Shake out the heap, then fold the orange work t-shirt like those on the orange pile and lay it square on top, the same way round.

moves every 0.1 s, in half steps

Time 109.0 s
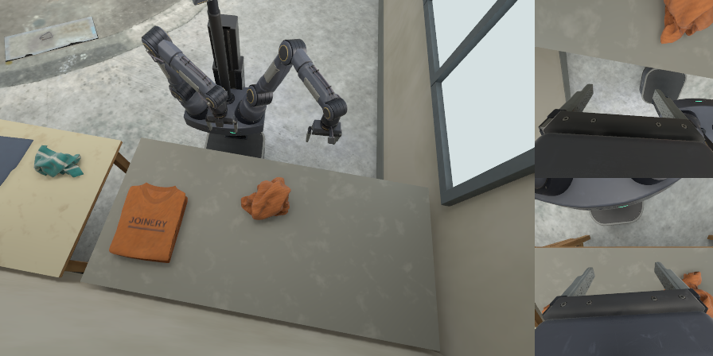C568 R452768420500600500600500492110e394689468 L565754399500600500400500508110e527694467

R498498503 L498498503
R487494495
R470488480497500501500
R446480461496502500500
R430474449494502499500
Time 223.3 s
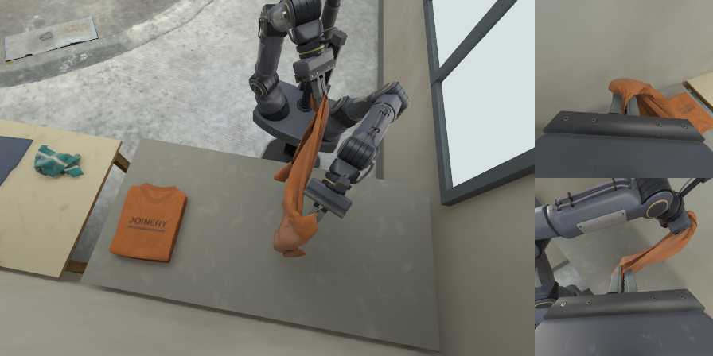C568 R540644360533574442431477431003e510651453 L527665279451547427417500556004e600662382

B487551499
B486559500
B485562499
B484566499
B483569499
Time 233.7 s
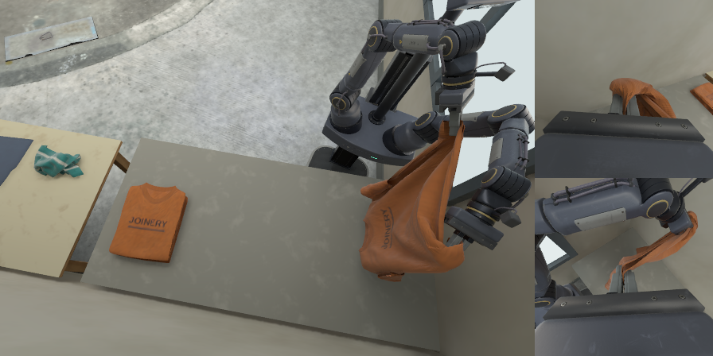C568 R627649344533575442431477431003e598651440 L613670262450547428418500557004e689662365

R450562505502496501500 L446570501502502497500
R448570506 L443574501502502497500
R449572504502496501500 L445576502
R449572504502496501500 L450572503501502498500
R450574505502496501500 L452574502503502499500
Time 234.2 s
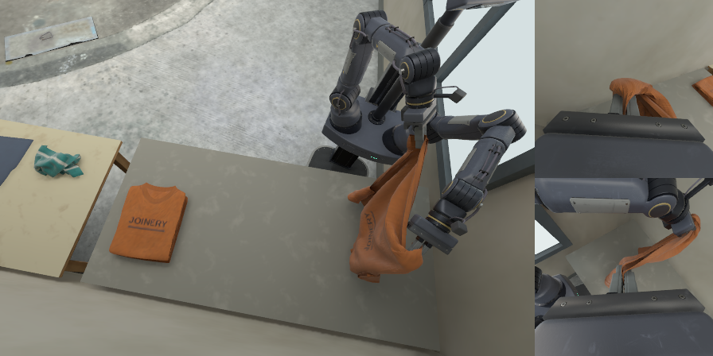C568 R614667344534576445434478429003e586650449 L599690262449550430419500559004e682664362

R452574506502498501500 L455572501503502499500
R452574506502498501500 L457572502501502498500
R454574507502496501500 L459570503502502497500
R454576507502496501500 L460574504
R454576507502496501500 L463570504503502499500
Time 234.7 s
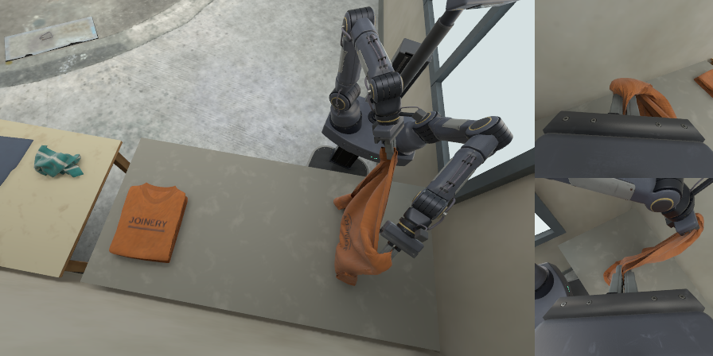C568 R602687344535577447436478426003e578651453 L587709262449552432420500560004e674668358

R455576508502496501500 L467572504503502499500
R460578509503496502500 L470570503
R460578509 L469570505502500497500
R458578508502498501500 L472570504502500497500
R458578508501496503500 L474570505504502498500
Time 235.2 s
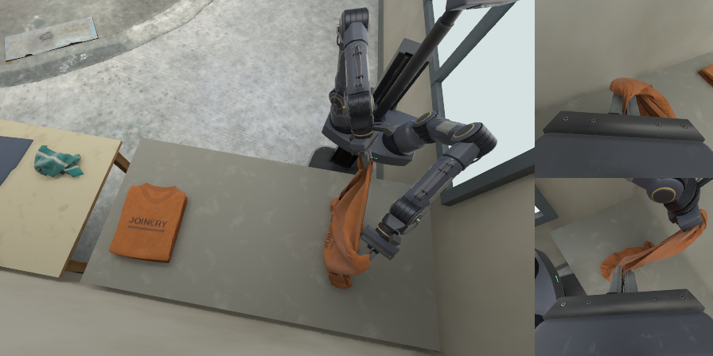C568 R591707345536578449438479424003e574652453 L579728263449555434421500561004e664672355

R460582509 L474572505
R462582510502496501500e513498475 L476570505501502498500
R462580510503496502500e515498467 L476568505501502498500
R464580509e512498460 L479566504504502498500
R464582509502498501500e505500456 L482568503
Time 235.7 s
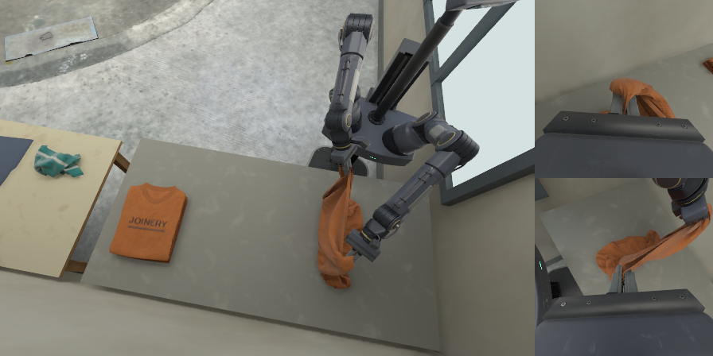C568 R581728347536580452441479422003e576652447 L573746264448558437422500563004e655679352

R466580510502496501500 L484566504
R474564508 L486552504501500498500
R483542506 L492534502
R492520505502500501500 L499516502
L502504501500502500500
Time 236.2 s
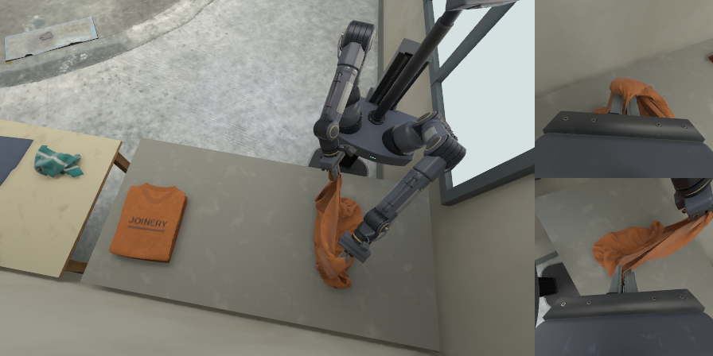C568 R575741347536581453442480421003e576652438 L570757264449559437422500563004e648684351

hold
L503498502500500500500
R501498503
L501498503
hold
hold
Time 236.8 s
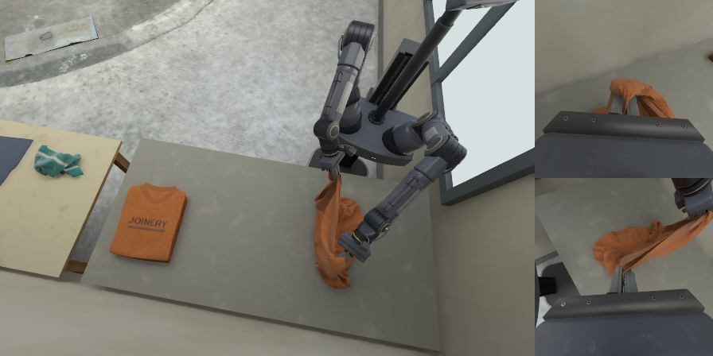C568 R575741348536581454442480421003e577652438 L570757264449559437423500563004e649684350

hold
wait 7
B501496500
B502486500
B505473500
B507461500
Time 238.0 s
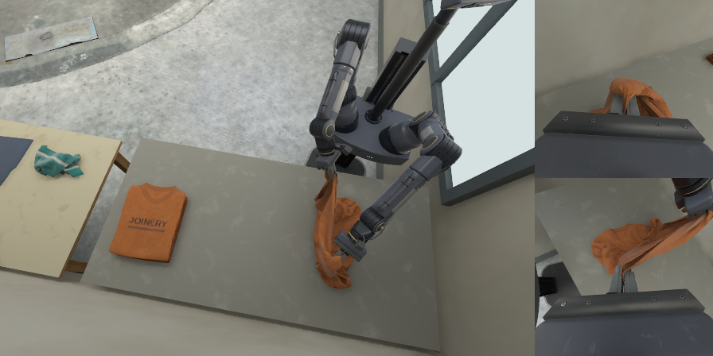C568 R569741349536581454442480421003e572652439 L564756266448559437423500564004e644684351

B509450499
B510443499
B512436500
B512434500
B512435499
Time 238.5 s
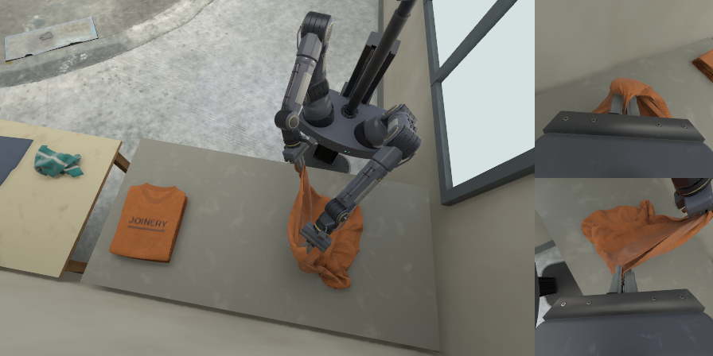C568 R537741357536581453442480421003e542652447 L532757274449559438423500564004e614684359

B511437499
B510443499
B509449500
B507460500
B505472500
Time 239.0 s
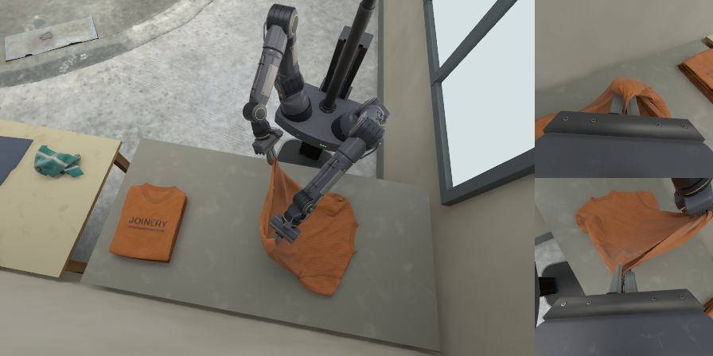C568 R511741364536581453442480421003e514652454 L506757281449559438423500564004e586684366

B503485499
hold
hold
hold
hold
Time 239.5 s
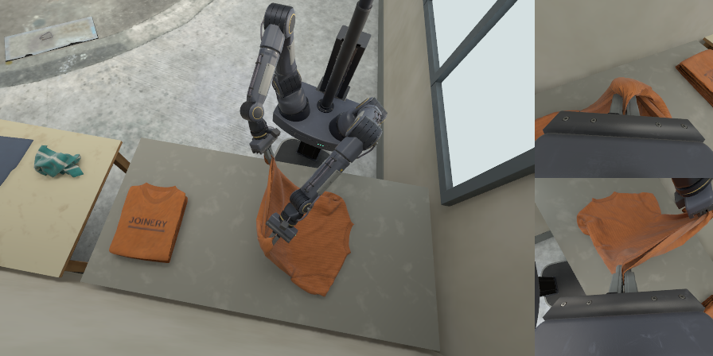C568 R509741364536581453442480421003e511652455 L504757281448559438423500564004e583684367

hold
hold
hold
hold
hold
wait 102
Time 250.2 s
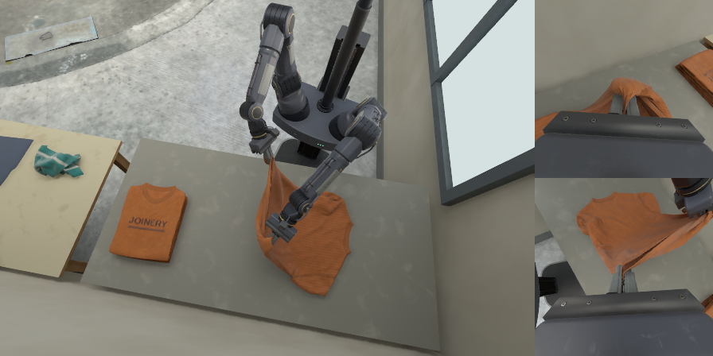C568 R509741364536581453442480421003e511652455 L504757281448559438423500564004e582684367

R492514505500498500500 L493508503
R483532506500496500500 L485522505500502500500
R470554508500494500500 L473536507
R463564511500494500500 L468544507499504502500
R460570513500492500500 L464546509
